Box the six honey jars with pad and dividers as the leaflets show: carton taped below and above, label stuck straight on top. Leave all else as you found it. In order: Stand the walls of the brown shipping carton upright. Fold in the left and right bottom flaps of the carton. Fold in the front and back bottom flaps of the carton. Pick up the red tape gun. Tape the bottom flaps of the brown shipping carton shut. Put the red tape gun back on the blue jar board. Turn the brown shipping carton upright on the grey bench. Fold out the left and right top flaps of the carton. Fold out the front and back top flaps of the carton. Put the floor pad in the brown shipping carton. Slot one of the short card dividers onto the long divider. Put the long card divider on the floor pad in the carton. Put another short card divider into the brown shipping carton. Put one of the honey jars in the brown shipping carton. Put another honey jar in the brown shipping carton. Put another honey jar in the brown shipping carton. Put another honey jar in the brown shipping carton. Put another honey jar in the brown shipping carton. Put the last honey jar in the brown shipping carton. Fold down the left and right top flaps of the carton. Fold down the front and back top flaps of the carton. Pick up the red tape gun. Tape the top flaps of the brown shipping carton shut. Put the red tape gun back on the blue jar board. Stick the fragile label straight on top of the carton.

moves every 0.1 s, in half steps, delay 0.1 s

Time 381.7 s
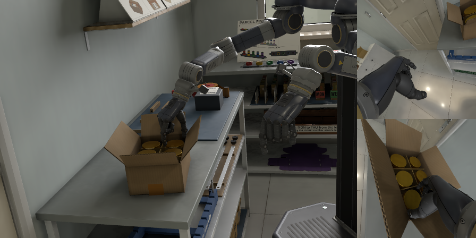C519 R485641598501600500419501441047t515504624i515589625m506543573r490541562l478540556e542587685 L556617505499600500588500547052t515498625i515408626m506456574r490460566l479461560e652593533

R502398504t500497500r500500502
R501396503t499500501r500500502l501500501
R501434503t498502501
R503478502t499502500r500500501
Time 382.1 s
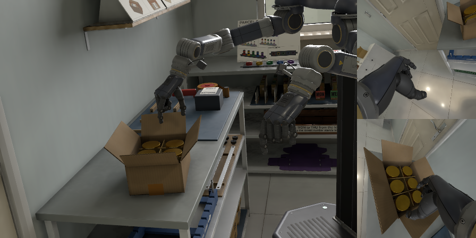C519 R485620598501600500419500441053t516500624i515592626m506543574r490541565l478540558e540578685 L556617505499600500588500547052t515498625i515408626m506456574r490460566l479461560e652593533

Rl500499501
hold
hold
Rl501500501
hold
R501500503
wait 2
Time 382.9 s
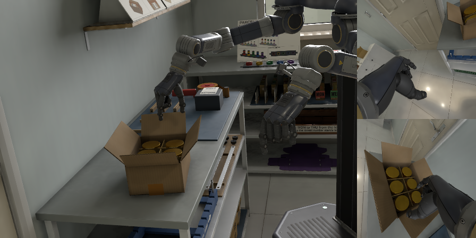C519 R485620598501600500419501441051t515502624i515592626m506543574r490541566l479540559e540577685 L556617505499600500588500547052t515498625i515408626m506456574r490460566l479461560e652593533

hold
R502460504e498476496
R502428504e496454492
R503444502e498466492
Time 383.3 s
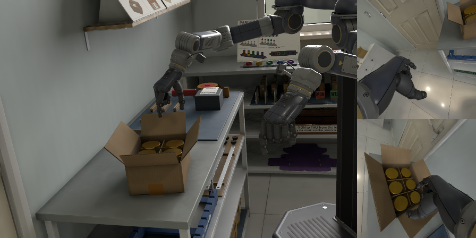C519 R485614598501600500419501441051t515502624i515592626m506543574r490541566l479540560e539575685 L556617505499600500588500547052t515498625i515408626m506456574r490460566l479461560e652593533

Re501494491
hold
hold
hold
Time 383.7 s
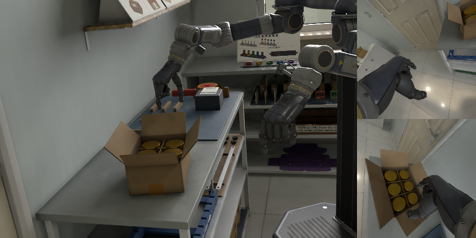C519 R485610598501600500419501441051t515502624i515592626m506543574r490541566l479540560e539571685 L556617505499600500588500547052t515498625i515408626m506456574r490460566l479461560e652593533

hold
B501502500
B504508498
R502498501 B508516495
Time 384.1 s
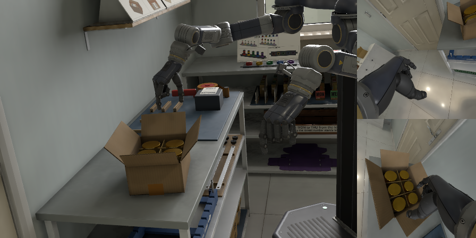C519 R485610598501600500419501441051t515502624i515592626m506543574r490541566l479540560e539571684 L556617505499600500588501547052t515498625i515408626m506456574r490460566l479461560e652593532

B512524493
B515532492
B519539490
B522544488
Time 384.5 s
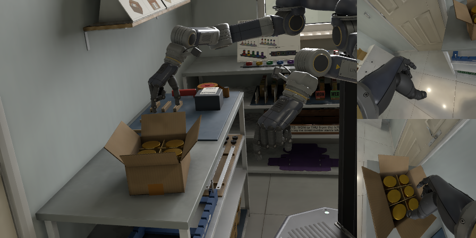C519 R481610588501600500418501443051t515502624i515592626m506543574r490541566l479540560e537571675 L550617494499600500590500545052t515498625i515408626m506456574r490460566l479461560e647593521

B525549487
B527554485
B529557484
B529559484
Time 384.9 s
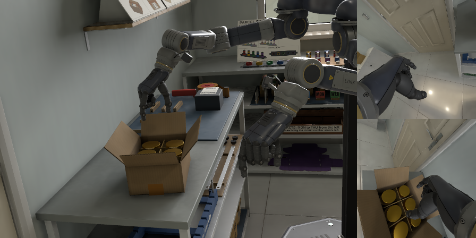C519 R473610571501600500415501447051t515502624i515592626m506543574r490541566l479540560e533571656 L538617473499600500591500541052t515498625i515408626m506456574r490460566l479461560e637593498

B530560484
B530560484
B529558484
B527555485
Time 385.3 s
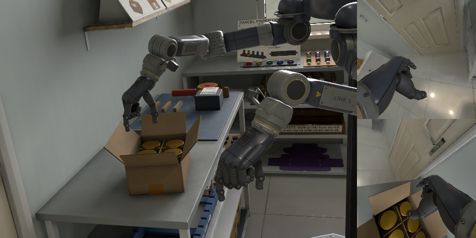C519 R463610550501600500413501451051t515502624i515592626m506543574r490541566l479540560e527571633 L522617449499600501593500536052t515498625i515408626m506456574r490460566l479461560e622593469

B526551486
B524547487
B520541489
B517534491
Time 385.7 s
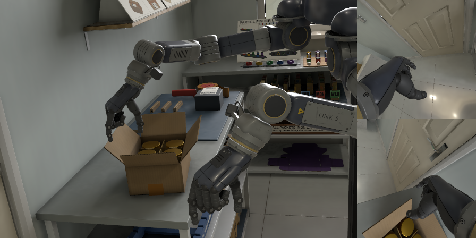C519 R453610534501600500411501455051t515502624i515592626m506543574r490541566l479540560e521571613 L508617431499600501595500532052t515498625i515408626m506456574r490460566l479461560e609593445

B514527493
B510520494
B505512496
hold
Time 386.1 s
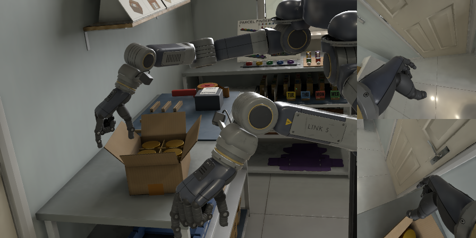C519 R448610526501600500410501457051t515502624i515592626m506543574r490541566l479540560e517571602 L501618422500600501595500530052t515498625i515408626m506456574r490460566l479461560e601593432

hold
hold
hold
hold
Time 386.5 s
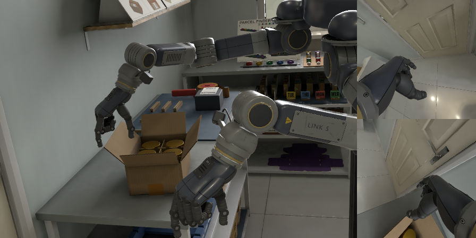C519 R448610526501600499410501457051t515502624i515592626m506543574r490541566l479540560e517571601 L501617422499600500595501530052t515498625i515408626m506456574r490460566l479461560e600593431

hold
hold
hold
hold
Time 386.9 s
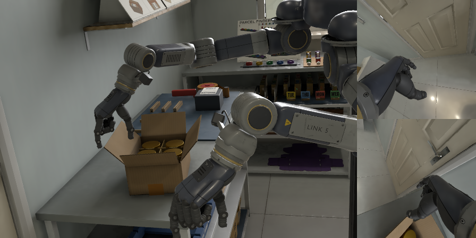C519 R448610525501600500410501457051t515502624i515592626m506543574r490541566l479540560e517571601 L501617421499600501595500530052t515498625i515408626m506456574r490460566l479461560e600593431

hold
hold
Lt500502500i501497500m500500507r500501502
Lt500507500i503492500m499492528r500504515l501502508
Lt500511499i505489499m498465546r498486543l500496531
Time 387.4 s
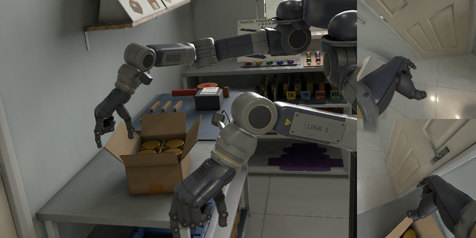C519 R448610526501600500410501457051t515502624i515592626m506543574r490541566l479540560e517571601 L501617421499600501595500530052t515499625i515407626m506457576r490460566l479461560e600593431

Lt500511499i505491499m498442540r497448552l496469546
Li503495499m499449520r498434535l492438533
Lm500475502r500457511l491441508
Lm500490499r500482499l497467493
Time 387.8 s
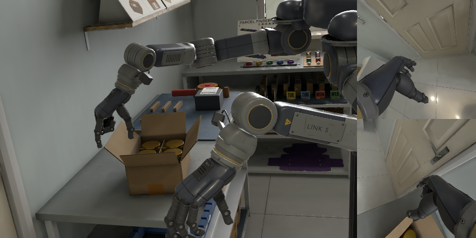C519 R448610526501600500410501457051t515502624i515592626m506543574r490541566l479540560e517571601 L501617422499600501595500530096t515511623i521395624m504404626r487415623l475429610e600593431

Lr500491498
Ll501495497
hold
Rt500498500i501503500m500500507r500499502l500499500 Lr500499500
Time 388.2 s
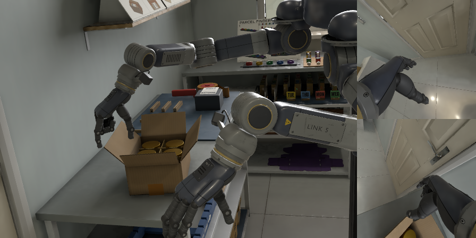C519 R448610526501600500410501457051t515502624i515592626m506543574r490541566l479540560e517571601 L501617421499600501595500530096t515512623i521394624m504394625r488394622l472399604e600593431

Rt500493500i503508500m499508527r500496515l501497508
Rt500489500i505509500m498534546r498515544l500503530
Rt500489499i505509499m498556541r495553552l496531546
Ri503506499m499548521r498566534l491559534
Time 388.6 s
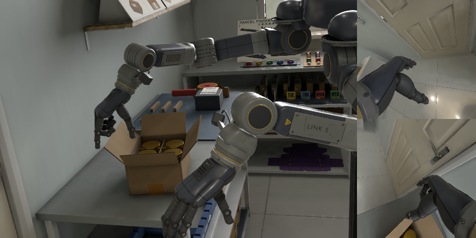C519 R448610526501600500410501457067t515494624i518600626m505553605r490538588l481536572e517571601 L501617422499600501595500530096t515512623i521394624m504394625r488393621l473398603e600593431

Rm500529503r500542510l494559509
Rm500513499r501518499l497532496
Rr500509499l500511496
Rl501504498
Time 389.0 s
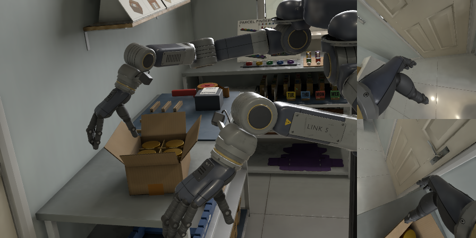C519 R448610526501600500410501457096t515488623i521604625m504604625r487600623l472600604e517571601 L501617421499600501595500530096t515512623i521394624m504394625r488393621l473398603e600593431

Rl501503498
hold
hold
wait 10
R543470515500496500500 L493502542505522506500t500496502i500502501m500503501r500503500l500502501
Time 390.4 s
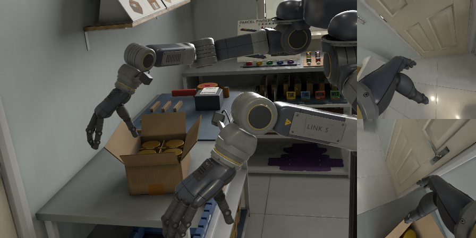C519 R448610526501600500410501457096t515488623i521604625m504606625r487607622l473602603e517571601 L501617421499600501595500530096t515512623i521394624m504394625r488393621l472397603e600593431

R580446533500494500500 L485508582510542514500t500490503m500502501r500507500l500503502
R579450559499492502500 L482508597511548515500t500479503i500507502m500504500
R565466578500488500500e509500593 L482508594513550516500t500492500i500508500m500506499r500505500l500504502e487532515
R549484599501484498500e519508603 L480510593513550516500t500496499i500511500m500511500r500505500l500503502e484530516
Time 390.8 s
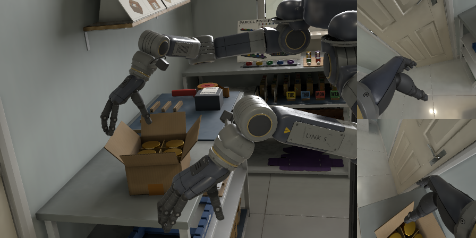C519 R460602532500600499412500453096t515488623i521604625m504606625r487607622l473602603e517571614 L498619436493599508600507505089t515501626i521398625m504397626r488399621l473400605e600599434

R538496611501482498500e530520608 L480510593513548516500i500509499m500512500r500509500l500506503e476530517
R534500617500480500500e541528606 L480510593513548516500t500499499i500504500m500512500r500512500l500507503e469530517
R534498617497478501500e551532603 L480510593511548515500t500494500i500508500m500507500r500512500l500508502e463526518
R534498617493472503500e564544597 L481510591511548515500t500490500i500505500m500505500r500505500l500510501e455524520
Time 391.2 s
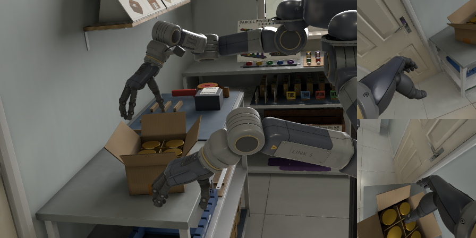C519 R469600555499600500419499442096t515488623i521604625m504606625r487607622l473602603e523575638 L493621457486597521593520469072t515497625i521410625m504411625r488409621l472407608e595606437

R533500615488466507500e574556590 L481510591513550516500t500489500i500508500m500508500r500507500e449520521
R533502615482458509500e583568576 L480510593513550516500t500490500i500510500m500510500l500504500
R533500612478452511500e583572556 L478510592511548515500t500491500r500508500l500508500
R529500610475450512500e573566535 L478510592511548515500t500497500m500501500r500507500l500506500
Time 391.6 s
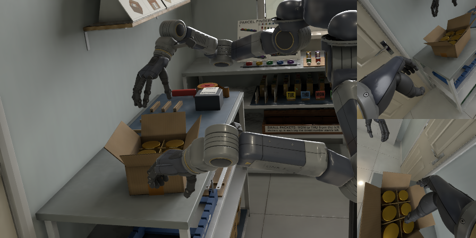C519 R477600579495599490436489424096t515488623i521604625m504606625r487607622l473602603e540587657 L488624478486592536572534440050t515485625i521420625m504421625r488419622l473417609e585610442

R526504607475452512500e557554520 L478510592513548516500t500491498i500505499m500504499r500508500l500507500
R514518599478456511500e537540506 L478510592514548515500t500498500i500503500m500504500r500503500l500503500
R500532589479462510500e515526496 L480512590511550515500t500491500i500510500m500512500r500508500l500509500
R479552577483470508500 L477512591511550515500t500491500i500511500m500511500r500512500l500512500
